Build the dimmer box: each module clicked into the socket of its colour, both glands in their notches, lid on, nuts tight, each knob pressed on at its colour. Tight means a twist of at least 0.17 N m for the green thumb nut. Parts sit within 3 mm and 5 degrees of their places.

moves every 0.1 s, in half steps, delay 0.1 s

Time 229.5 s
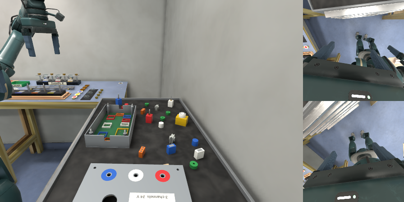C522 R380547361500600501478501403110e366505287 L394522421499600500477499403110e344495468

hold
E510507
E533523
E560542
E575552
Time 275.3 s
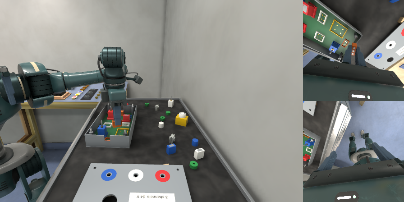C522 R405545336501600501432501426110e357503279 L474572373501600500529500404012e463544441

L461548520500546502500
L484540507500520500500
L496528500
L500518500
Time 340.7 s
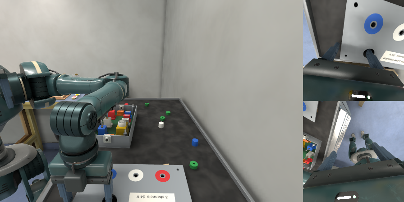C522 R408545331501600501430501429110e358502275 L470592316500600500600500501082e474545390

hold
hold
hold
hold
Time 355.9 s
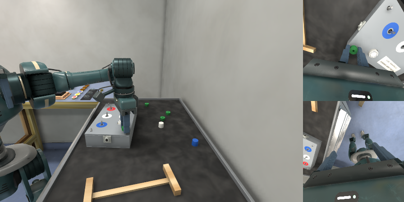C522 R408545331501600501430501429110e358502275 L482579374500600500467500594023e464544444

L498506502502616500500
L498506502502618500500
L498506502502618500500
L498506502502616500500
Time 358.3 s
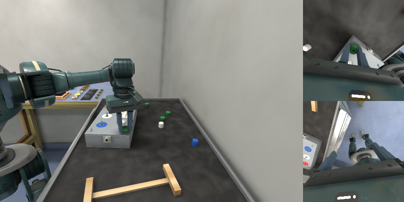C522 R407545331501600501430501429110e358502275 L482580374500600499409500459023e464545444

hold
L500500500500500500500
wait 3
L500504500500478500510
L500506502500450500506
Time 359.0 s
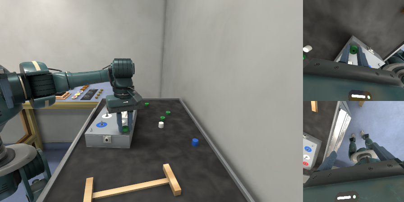C522 R408544331501600501430501429110e358502275 L482580374500600500408500461023e464545444

L500506502500420500500
L500502500500398500500
L500500500500386500500
L500498500500384500500
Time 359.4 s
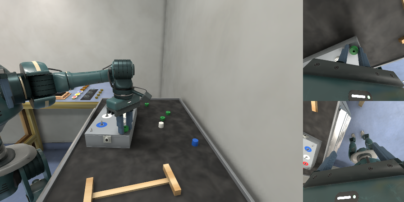C522 R408544331501600501430501429110e358502275 L482580374500600500448500415029e464545444

L500498500498384500500
L500500500498384500500
L500500500500382500500e496492502
L500500500500382500500
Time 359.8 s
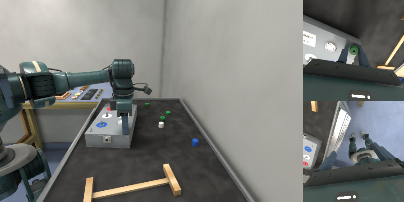C522 R408544331501600501430501429110e358502275 L482580374500600500528500404029e464546444

L500498498498384500500
L500500500498384500500
L500500500500384500500
L500500500500384500500
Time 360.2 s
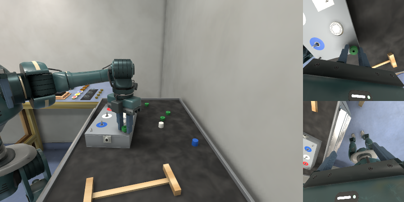C522 R408545331501600501430501429110e358502275 L482580374500600500590500457029e464545444

L500500500500384500500
L500500500498382500500
L500500500498382500500
L500500500500384500500
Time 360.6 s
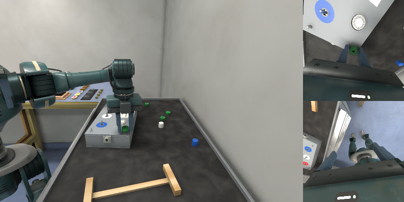C522 R408545331501600501430501429110e358502275 L482580374500600500593500538029e464545444

L500500500500384500500
L500500500500384500500e496492502
L500498500500384500500
L500498500500382500500
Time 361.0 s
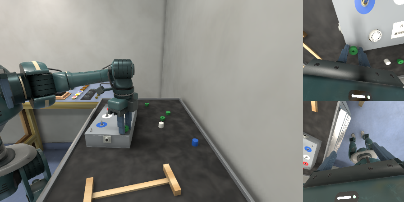C522 R408545331501600501430501429110e358502275 L482580374500600500535500594029e464545444

L500500500498382500500
L500500500498384500500
L500500500500384500500
L500500500500384500500
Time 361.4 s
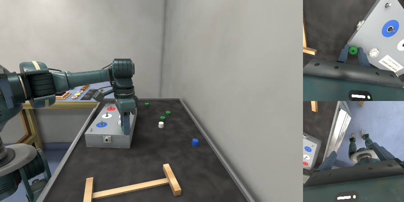C522 R408545331501600501430501429110e358502275 L482580374500600499454500589029e463544444

L500500500500384500500
L500500500500388500500
L500500500500406500500
L500500500500434500483
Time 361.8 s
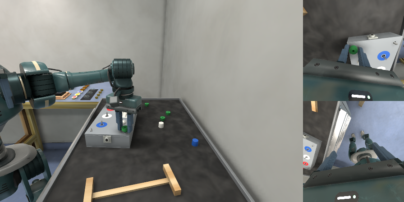C522 R408545331501600501430501429110e358502275 L482580374500600500404500528029e464545444

L500500500500486500500
L500498500500534500500
L500500500500578500500e496492502
L500500500500604500500
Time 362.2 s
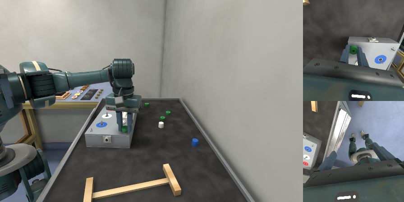C522 R408545331501600501430501429110e358502275 L482580374500600500404500527023e464545444

L500500500500614500500
L498500500502616500500
L498500500502616500500
L498500500502616500500
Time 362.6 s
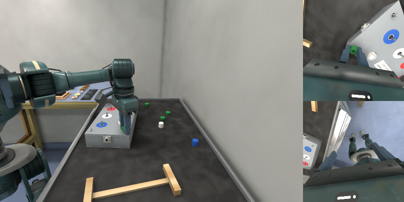C522 R408545331501600501430501429110e358502275 L482580374500600500453501588023e464544444

L498500502502616500500
L498500502502618500500
L498500502502618500500
L498500502502616500500
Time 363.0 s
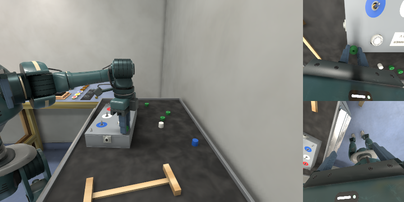C522 R408545331501600501430501429110e358502275 L482580373500600499534501594023e464545444

L498500502502616500500
L498500502502618500500e498496500
L498500502502618500500
L498500502502616498500
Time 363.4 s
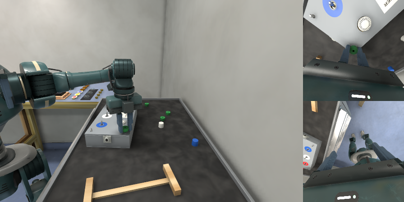C522 R408545331501600501430501429110e358502275 L482580373500600499593501537023e464545444

L500500502502616498500
L500500502502616498500
L500500502502616498500
L500500502502616498500
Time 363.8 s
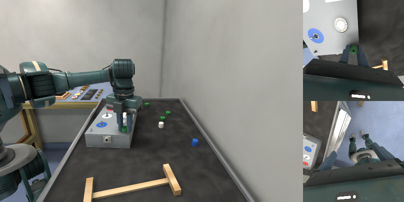C522 R408545331501600501430501429110e358502275 L482580373500600500590500457023e464545444

L500500502502618500500
L500500502500618500500e496494502
L500500502500616500500
L500500502502616500500
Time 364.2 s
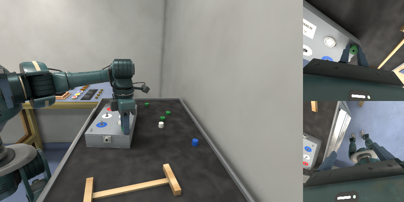C522 R408544331501600501430501429110e358502275 L482580373500600500528500404023e464545444

L500500502502616500500
L500500502502618500500
L500500502502618498500
L500500502502614498500
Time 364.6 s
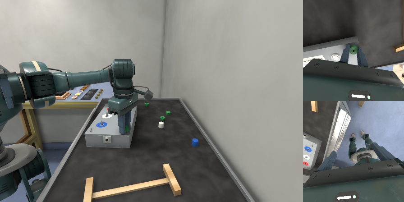C522 R408545331501600501430501429110e358502275 L482580374500600499457499410023e464545444

L500500502502592498500
L500500500502568500500
L500500500502538500500
hold
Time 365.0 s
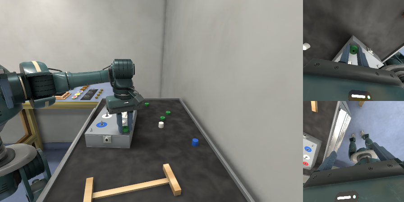C522 R408545331501600501430501429110e358502275 L482580374500600500409500459023e464546444

hold
hold
L500500500500476498510
L500500500500450498506
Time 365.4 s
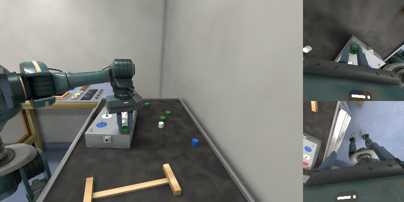C522 R408545331501600501430501429110e358502275 L482580374500600500408500460023e464546444

L500500502500420500500
L500500500500398500500e498494500
L500500500500386500500
L500498500500384500500
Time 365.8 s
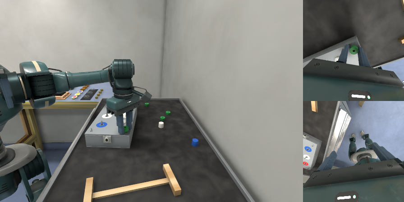C522 R408544331501600501430501429110e358502275 L482580374500600500448500415029e464545444

L500500500498384500500
L500500500498384500500
L500500500498382500500
L500500500500382500500
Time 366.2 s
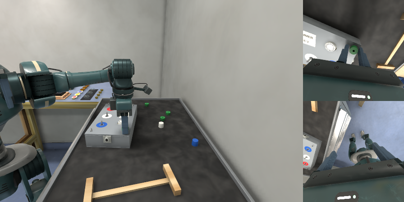C522 R408545331501600501430501429110e358502275 L482580374500600500517500402029e464545444

L500500500500384500500
L500500500500384500500e498494500
L500500500498384500500
L500500500498384500500
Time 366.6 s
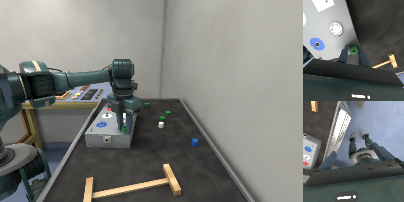C522 R408544331501600501430501429110e358502275 L482580374500600500590500456029e464545444

L500502500500384500500
L500500500500382500500
L500498500498382500500
L500500500498384500500
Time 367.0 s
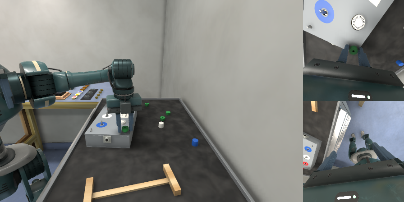C522 R408545331501600501430501429110e358502275 L482580374500600500593500538029e464545444

L500500500500384500500
L500500500500384500500e498494500
L500500500500384500500
L500500500500384500500
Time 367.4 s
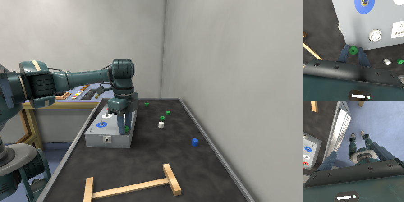C522 R408544331501600501430501429110e358502275 L482580374500600500535500594029e464545444

L500500500500384500500
L500500500498382500500
L500500500498382500500
L500500500500384500500
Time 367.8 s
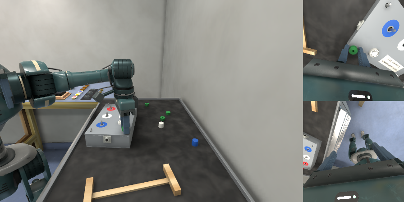C522 R408545331501600501430501429110e358502275 L482580374500600500453500588029e464545444

L500500500500384500500
L500500500500388500500e498494500
L500500500500406500500
L500500500500436500483
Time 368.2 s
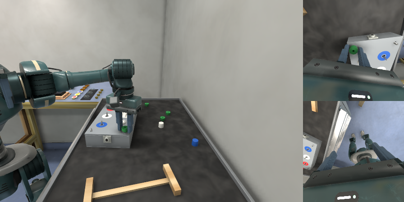C522 R408544331501600501430501429110e358502275 L482580374500600500404500528029e464545444

L500500500500486500500
L500500500500534500500
L500500500500576500500
L500500500500604500500
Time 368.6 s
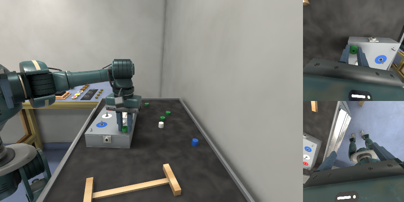C522 R408545331501600501430501429110e358502275 L482580374500600500404500527023e464544444

L500500500500614500500
L498500500500616500500
L498500500502616500500
L498500500502618500500
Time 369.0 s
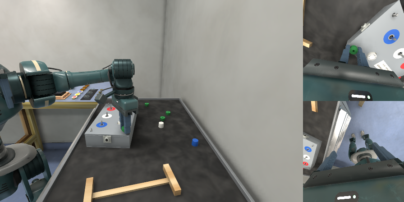C522 R408545331501600501430501429110e358502275 L482580374500600499444501583023e464545444

L498500500502618500500e498496500
L498500502502616500500
L498500502502616500500
L498500502502618500500
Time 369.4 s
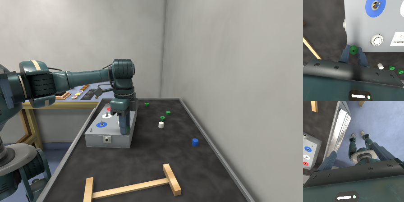C522 R408545331501600501430501429110e358502275 L482580373500600499534501594023e464545444

L498500502502618500500
L498500502502616500500
L498500502502616498500
L498500502502616498500
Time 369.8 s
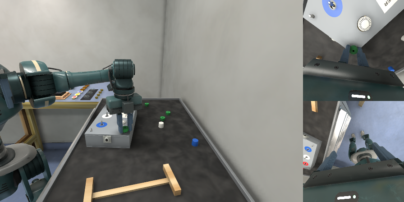C522 R408545331501600501430501429110e358502275 L482580373499600499593501537023e464545444

Re500502500 L500500502502618498500e500494500
L500500502502618498500
L500500502502616498500
L500500502502616498500
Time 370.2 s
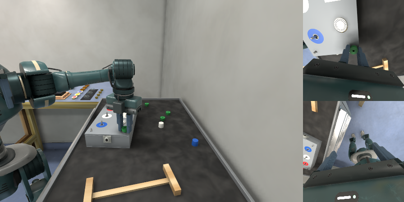C522 R408545331501600501430501429110e358502275 L482580373500600499594500465023e464545444

L500500502502616498500
L500500502502616498500
L500500502502616500500
L500500502500618500500
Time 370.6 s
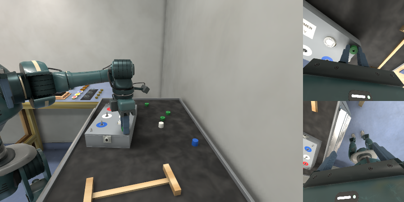C522 R408545331501600501430501429110e358502275 L482580373500600500528500404023e464545444

L500500502502618500500
L500500502502616500500
L500500502502616500500e498496500
L500500502502614500500
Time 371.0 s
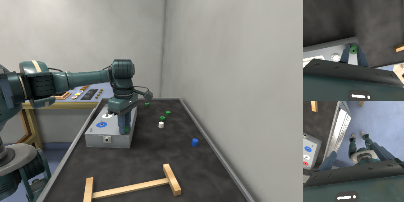C522 R408545331501600501430501429110e358502275 L482580374500600499457499410023e464546444

L500500500502594498500
L500500500502568498500
L500500500502538498500
hold
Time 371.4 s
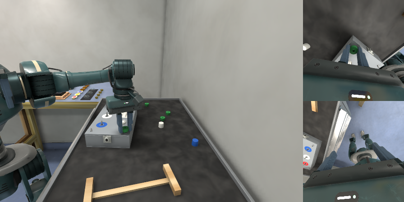C522 R408545331501600501430501429110e358502275 L482580374500600500409500460023e464545444

hold
hold
L500500500500476500510
L500500500500450500506
